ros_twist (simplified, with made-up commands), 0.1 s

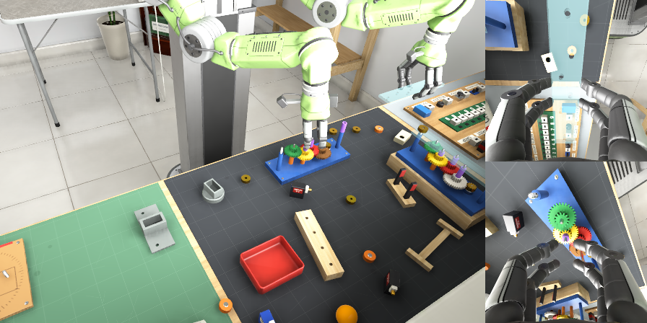R 441 22 101, 10 14 -99, -83 56 0, 22, tips 19 -19 146, 18 19 147, -18 19 147, -18 -19 146. L 427 396 148, 0 -1 -100, -100 1 0, 38, tips 19 26 146, 18 -27 146, -18 -27 146, -18 26 145. Base. Camera 952 -526 688, -61 39 -69, 50 87 6

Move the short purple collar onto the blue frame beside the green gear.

right_twist: {linear: {x: 0.001, y: 0.000, z: -0.057}, angular: {x: 0.00, y: 0.00, z: 0.00}}
right_gripper: {position: 0.021}
right_thumb: {thumb_x: 0.000, thumb_y: 0.012, thumb_z: 0.000}
right_index: {index_x: 0.000, index_y: -0.016, index_z: 0.000}
right_middle: {middle_x: 0.000, middle_y: 0.000, middle_z: 0.000}
right_ring: {ring_x: 0.000, ring_y: 0.000, ring_z: 0.000}
left_twist: {linear: {x: 0.000, y: 0.000, z: 0.000}, angular: {x: 0.00, y: 0.00, z: 0.00}}
left_gripper: {position: 0.023}
left_thumb: {thumb_x: 0.000, thumb_y: 0.000, thumb_z: 0.000}
left_index: {index_x: 0.000, index_y: 0.000, index_z: 0.000}
left_middle: {middle_x: 0.000, middle_y: 0.000, middle_z: 0.000}
left_ring: {ring_x: 0.000, ring_y: 0.000, ring_z: 0.000}
cmd_vel: {linear: {x: 0.000, y: 0.000}, angular: {z: 0.00}}
